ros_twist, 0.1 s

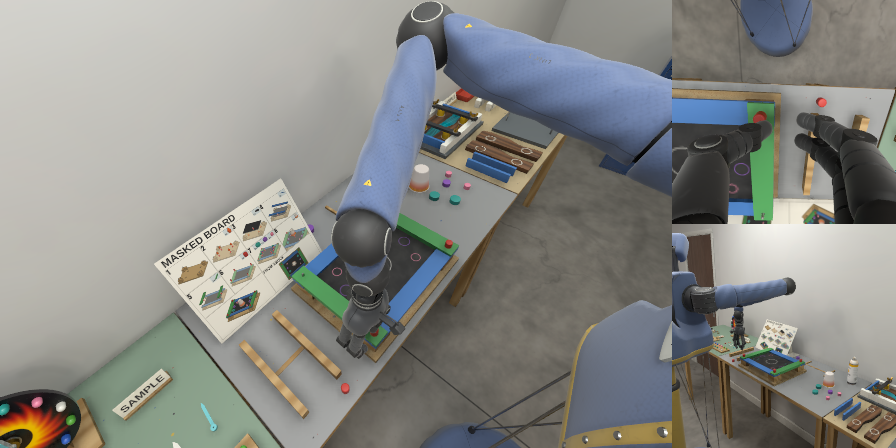R 525 -11 1040, 1 0 -100, 19 98 0, 30, tips 0 -27 176, 15 26 178, -15 26 178. Base. Camera 375 257 1773, 41 -53 -74, -83 -55 -7

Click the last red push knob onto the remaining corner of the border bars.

twist: {linear: {x: 0.008, y: 0.197, z: -0.095}, angular: {x: 0.00, y: 0.00, z: 0.00}}
gripper: {position: 0.030}
thumb: {thumb_x: 0.000, thumb_y: 0.000, thumb_z: 0.000}
index: {index_x: 0.000, index_y: 0.000, index_z: 0.000}
middle: {middle_x: 0.000, middle_y: 0.000, middle_z: 0.000}
cmd_vel: {linear: {x: 0.000, y: 0.000}, angular: {z: 0.00}}
